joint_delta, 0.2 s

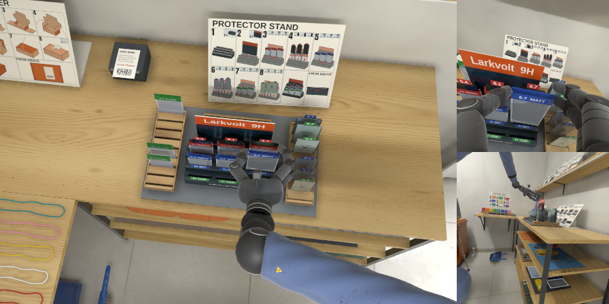R joints 132 27 -124 114 -63 -37 -99, 925 -137 1122, 90 -11 -42, -6 -99 13, 78, tips 0 -52 177, 15 47 178, -15 51 178. Torso joints 535. Base. Camera 518 -48 2200, 36 0 -93, 1 -100 0

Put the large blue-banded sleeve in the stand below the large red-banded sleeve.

R482503494492516483486485t500504500i500499500m500496500
